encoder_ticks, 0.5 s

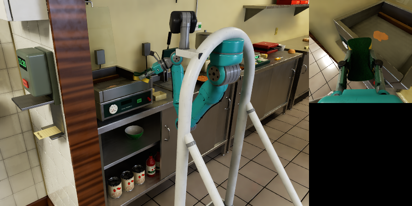R joints 6 26 143 51 -112 167, 783 114 1149, 59 66 -47, 76 -64 6, 38. Camera -333 1002 1590, 69 -61 -40, -66 -75 0
2122,2347,3679,2625,778,3950,38

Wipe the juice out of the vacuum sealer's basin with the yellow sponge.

2046,2364,3670,2351,793,3951,36
